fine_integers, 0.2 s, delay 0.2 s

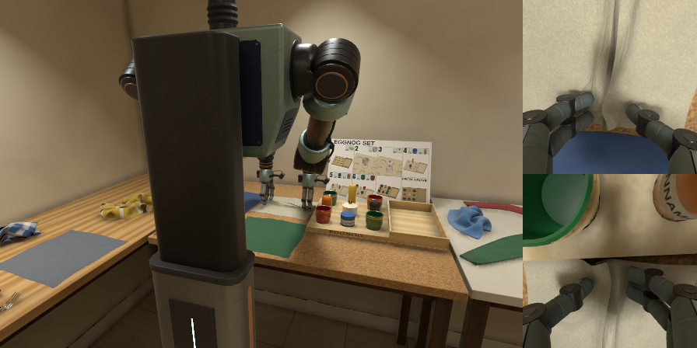R 591 -102 22, 0 0 -100, -100 2 0, 34, tips 0 -27 145, 12 25 146, -12 25 147. L 610 92 22, 0 0 -100, -100 2 0, 34, tips 0 26 146, 12 -25 147, -12 -25 147. Base. Camera -604 -308 510, 91 32 -28, 32 -95 -2
59147,-10150,2185,-21965,22411,-28,3410,0,-2652,14542,1152,2450,14616,-1151,2485,14687,60981,9155,2184,21955,-22443,-64,3363,0,2574,14552,1152,-2486,14672,-1152,-2513,14668,0,0,0

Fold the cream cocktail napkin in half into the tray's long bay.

59027,-10085,1493,-21893,22484,-19,3449,0,-2752,14472,1151,2463,14610,-1152,2558,14609,61000,9052,1533,21956,-22437,-32,3454,0,2656,14491,1152,-2522,14680,-1152,-2600,14704,-2,8,2
